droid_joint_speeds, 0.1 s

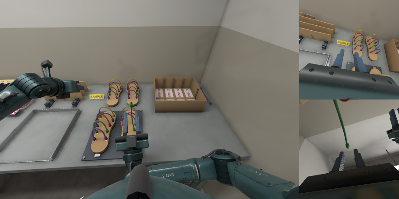R joints 37 10 -94 99 -84 -91 94, 413 45 201, 86 4 50, -5 100 1, 30. L joints 49 60 -46 109 43 -59 -137, 591 306 216, 80 -7 -60, -5 -100 5, 31. Torso joints 444. Base. Camera 113 -6 540, 75 -5 -66, -7 -100 0

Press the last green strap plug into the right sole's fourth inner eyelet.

[0.07, -0.07, 0.19, -0.22, 0.16, 0.14, 0.26, 0.73, 0.00, 0.01, 0.00, 0.02, 0.00, 0.00, 0.01, 0.72, 0.000, 0.000, 0.000, 0.00]
